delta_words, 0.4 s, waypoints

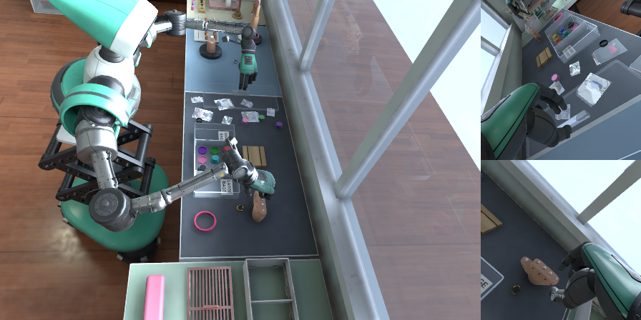R 182 902 588, 0 100 1, 97 0 25, 20, tips 15 22 124, 15 71 125, 6 43 74, -10 40 66, -22 39 60. L 148 991 1225, 1 100 0, -9 0 100, 27, tips 15 -26 124, 23 -68 125, 6 -68 125, -10 -40 66, -22 -39 60. Base. Camera 1827, 11 78 62, 99 -14 0

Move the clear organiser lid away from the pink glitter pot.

R right 0 open 1t500500500i500499500m500501499r500500499l500500500 L right 2 down 1 near 2 close 4t500496500i500504500m500504500r499500500l500500500 B500500500
